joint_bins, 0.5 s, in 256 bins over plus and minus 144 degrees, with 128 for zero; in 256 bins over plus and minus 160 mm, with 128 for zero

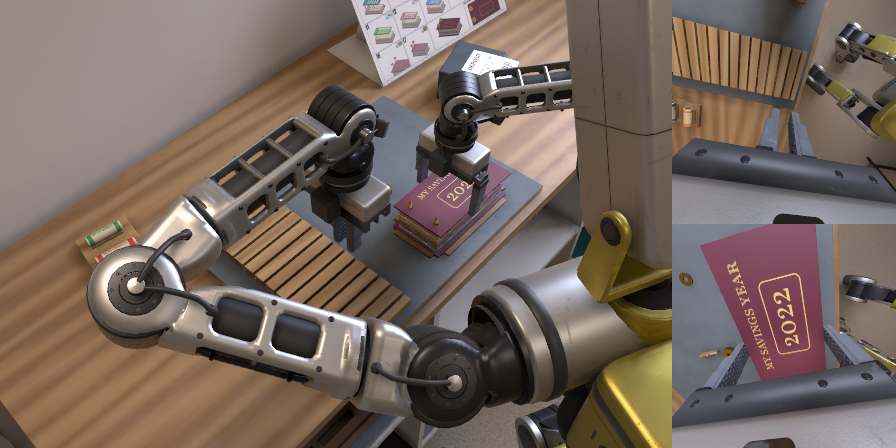R joints 89 16 -97 84 -90 82 -47, 465 -23 85, 0 1 -100, -90 -43 -1, 103. L joints 128 61 -105 129 -64 93 1, 313 217 249, 0 0 -100, -91 -42 0, 14. Torso joints 364. Base. Camera -220 398 956, 61 -19 -77, -35 -94 -5

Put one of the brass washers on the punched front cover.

130 129 129 129 129 130 129 255 128 128 128 128 128 128 128 33 128 128 128 128
